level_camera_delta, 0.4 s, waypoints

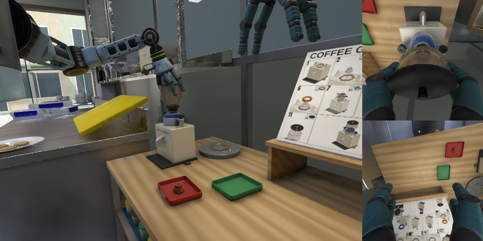R 175 -65 400, 0 100 0, -36 0 93, 112, tips 19 -66 131, 19 66 131, -19 66 131, -19 -66 131. L -41 29 865, 29 94 17, -50 0 86, 89, tips 19 53 133, 19 -52 133, -19 -55 132, -19 57 132. Base. Camera 324, -1 18 98, 100 6 0

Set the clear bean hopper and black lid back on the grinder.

R500500500500500500500 L499506498500500500485t500487501i500521501m500526502r500475503 B500500500
